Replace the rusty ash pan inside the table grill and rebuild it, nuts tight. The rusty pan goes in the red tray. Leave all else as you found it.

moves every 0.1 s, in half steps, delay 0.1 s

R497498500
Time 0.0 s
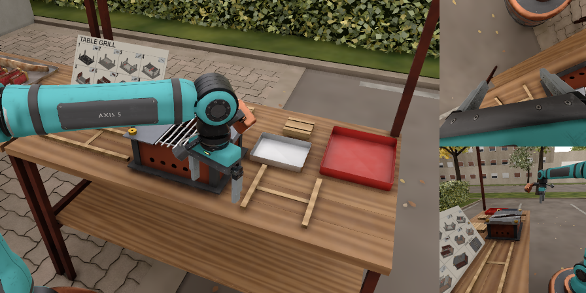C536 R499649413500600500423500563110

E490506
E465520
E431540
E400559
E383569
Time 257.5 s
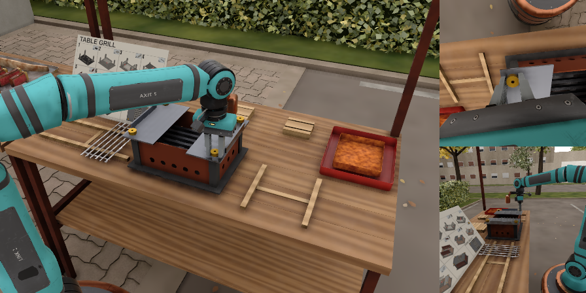C536 R498664467500600500412500547025

R498502501500654500500
R498502501500654500500
R499502502500654500500
R499502502500654500500
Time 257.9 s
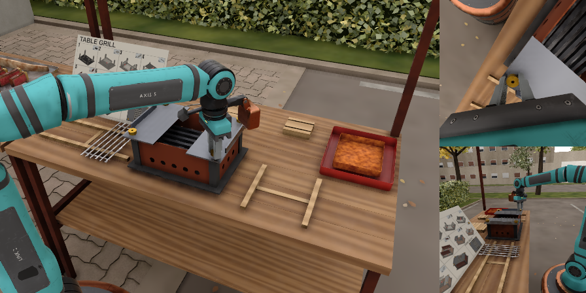C536 R498664467500600500476500597025

R498502500500656500500
R498502500500656500500
R498502500500654500500
R498502501498654501500
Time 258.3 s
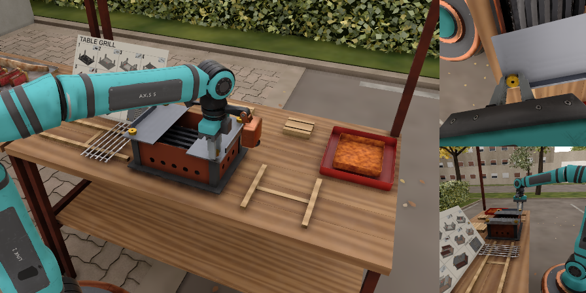C536 R498664467500600500557500582025

R498502501500654500500
R499500499500654500500
R498500499500654500500
R498500499500654500500
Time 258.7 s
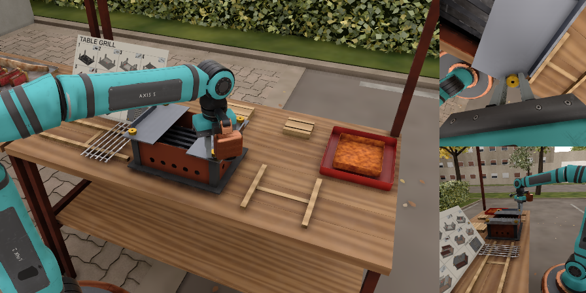C536 R498664467500600500599500513025

R498500500500654500500
R498500500500646500500
R498500501500608500500
R497502499500562500510
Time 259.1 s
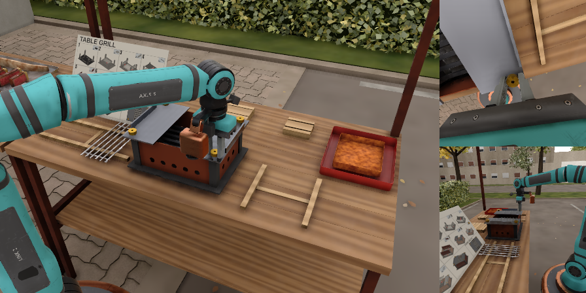C536 R498664467500600500580500439025

hold
R497500500500508500500
hold
R499496499500494500500
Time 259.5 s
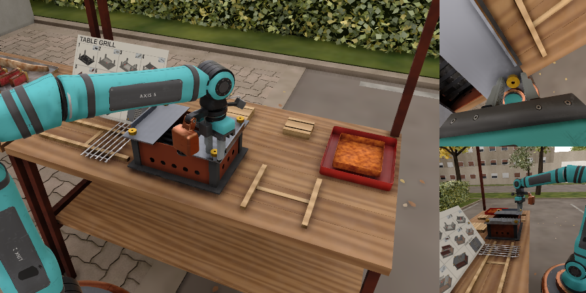C536 R498665467500600500572500431035

R499498499500454500500
R499498499500410500500
R499498498500374500500
R497498499500358500500
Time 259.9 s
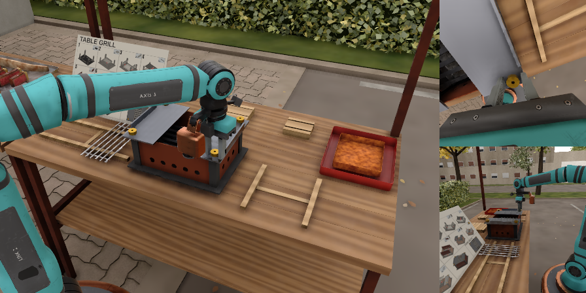C536 R498665467500600500592500461035

R497498499500352500500
R498498500500352500500
R498498500500350500500
R498496500500352500500
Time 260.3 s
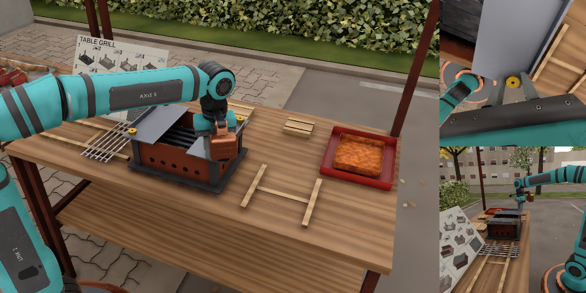C536 R498665467500600500592500540035

R498496499501350498500
R498496499501352498500
R499498499501350499500
R499498498500352500500
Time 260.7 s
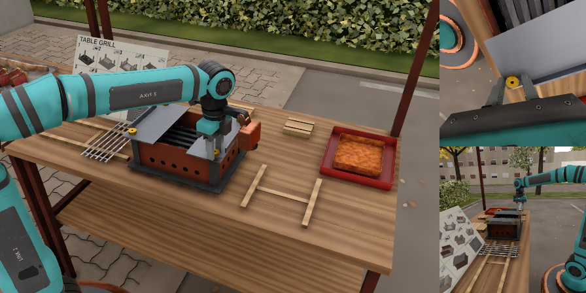C536 R498665467500600500534500594035

R497498499500350500500
R498498498500352500500
R498498498502352500500
R499498498502352501500
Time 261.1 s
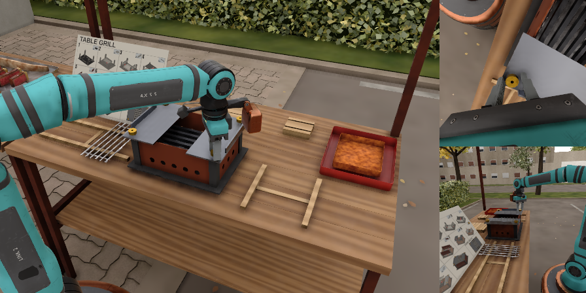C536 R498665467500600500455500589035

R498498499500350500500
R498498499500350500500
R497498500500350500500
R497498499500352500500
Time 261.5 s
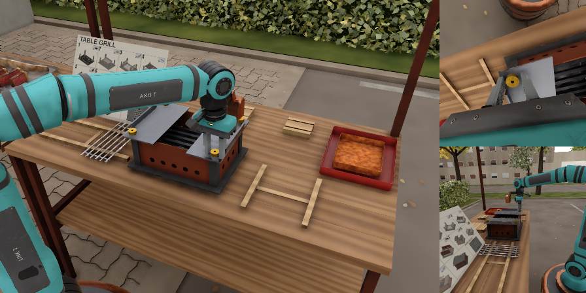C536 R498665467500600500404500528035

R498498499500352500500
R498496498500352500500
R498496498500356502500
R498498499499392502500
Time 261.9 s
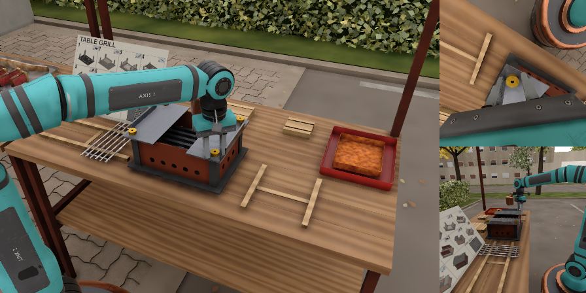C536 R498665467500600500414500450035

R500498500502436501466
hold
hold
hold
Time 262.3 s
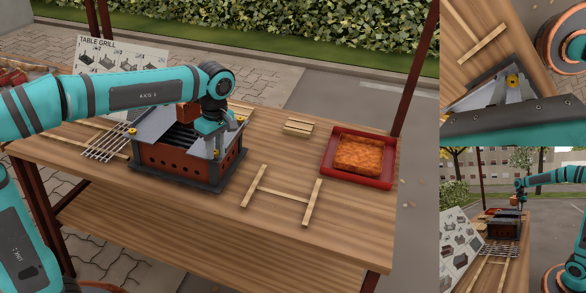C536 R498665467500600500431500428024

R499498499500506500500
R499498499500542500500
R499498499500586500500
R499498499500624500500
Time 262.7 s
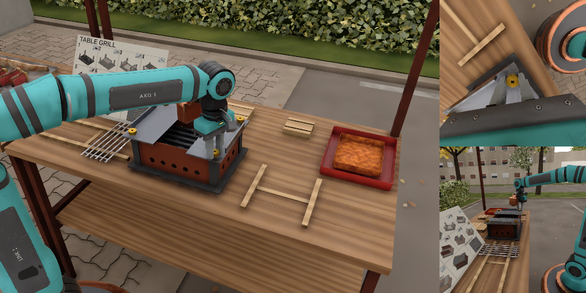C536 R498665467500600500420500440024

R498498499500642500500
R498498499500646500500
R498498499500648500500
R498498498500648500500
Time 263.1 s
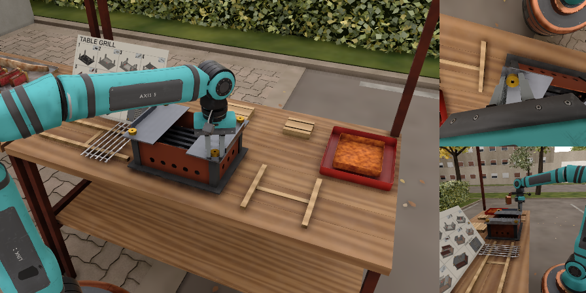C536 R498665467500600500401500514024

R498498498500650500500
R497498499500650500500
R497498499500650500500
R497498500500648500500
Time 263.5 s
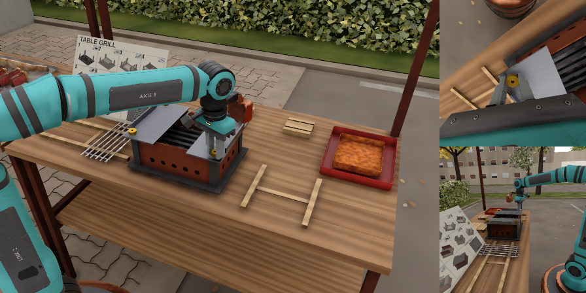C536 R498665467500600500443500582024

R497498500500648500500
R496498498500648500500
R496498499500650500500
R496498500500650500500
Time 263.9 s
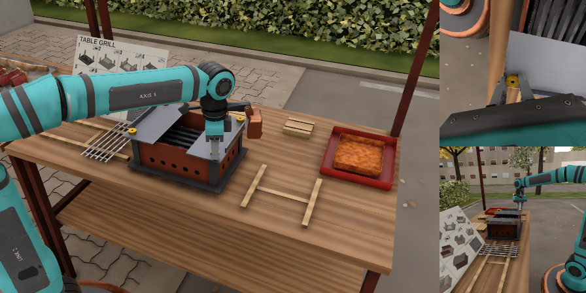C536 R498665467500600500520500598024

R496498501500650500500
R496498502500648500500
R497498502500648500500
R497498500500648500500
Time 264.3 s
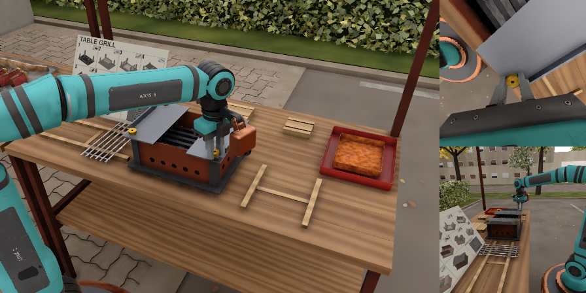C536 R498665467500600500585500553024

R497498501500650500500
R497498501500650500500
R498498502500650500500
R498498502500646500500
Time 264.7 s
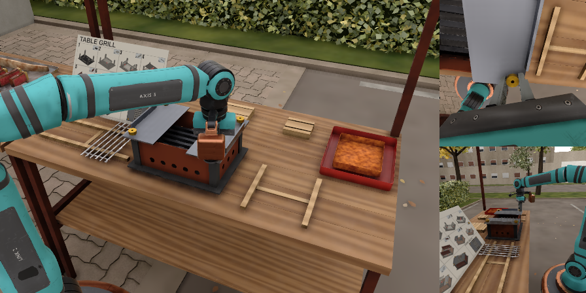C536 R498665466500600499596500474024

R499498502500612500500
R498498501502568499500
hold
hold
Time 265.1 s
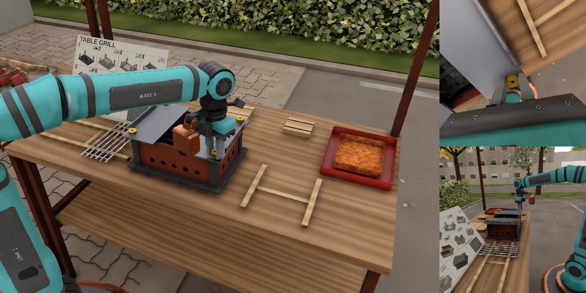C536 R498665467500600499572500431024

hold
hold
R499498501500498500510
hold
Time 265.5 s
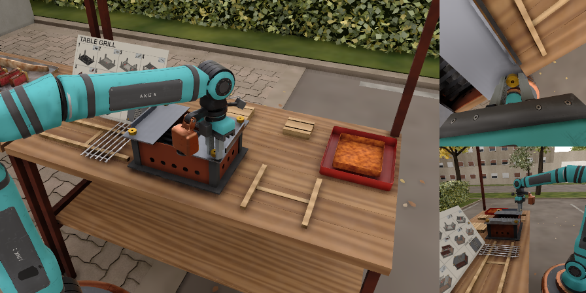C536 R498665467500600500572500430035

hold
hold
R499496499501482499500
R499498499501442499500
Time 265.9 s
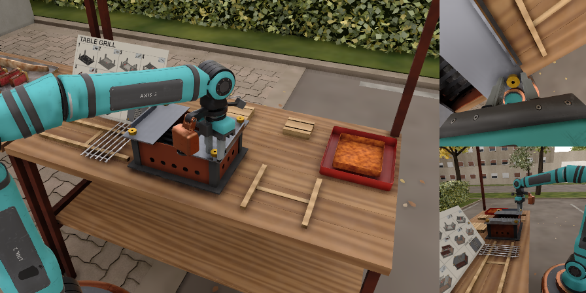C536 R498665467500600500573500432034

R499498499500398500500
R497498500500368500500
R497498499500356500500
R497498499500352500500
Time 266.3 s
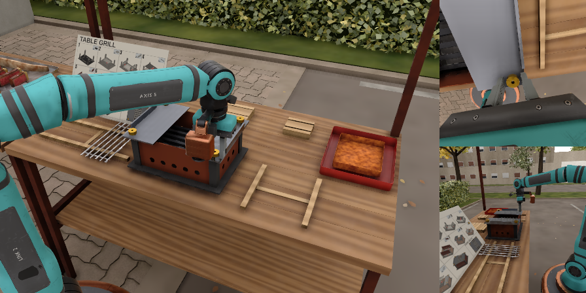C536 R498665467500600500599500486034

R498496498500350500500
R498496500500350500500
R498498499500350500500
R498498499501352498500
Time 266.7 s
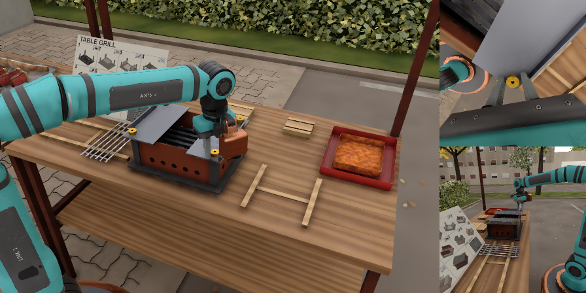C536 R498665467500600500578501563034

R498498499501352498500
R499498498502352499500
R499498498500352500500
R498498499500350500500
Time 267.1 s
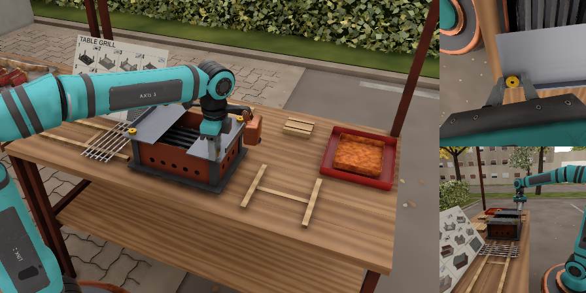C536 R498665467500600500508500600034

R498498500500350500500
R498498500502350500500
R498498499502352501500
R498498499502352501500
